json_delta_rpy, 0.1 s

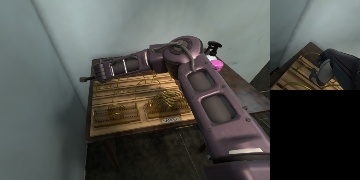R 629 48 822, 21 11 -97, 98 -3 21, 3, tips 15 28 90, 15 51 92, 5 36 63, -8 34 55, -17 33 50. Base. Head -12 46. Camera 130 -17 1245, 68 -14 -72, -20 -98 0

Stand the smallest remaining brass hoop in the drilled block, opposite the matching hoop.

{"arm": {"position": {"x": -0.2, "y": -0.1, "z": -2.2}, "grip": 0.05}}
